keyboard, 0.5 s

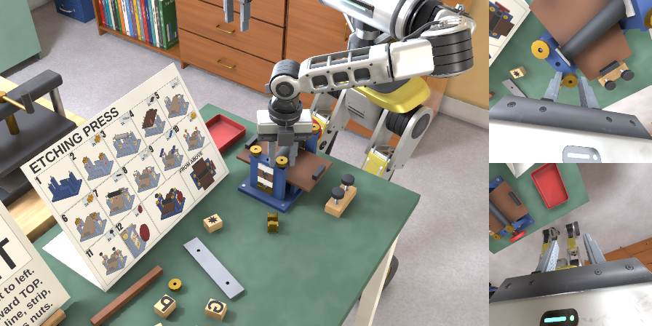R -17 639 1202, 1 100 0, -65 1 76, 48. L 83 790 864, 0 100 0, 100 0 4, 33. Base. Camera 1761, 0 68 73, 100 0 0

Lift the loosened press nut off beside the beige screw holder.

L> e64
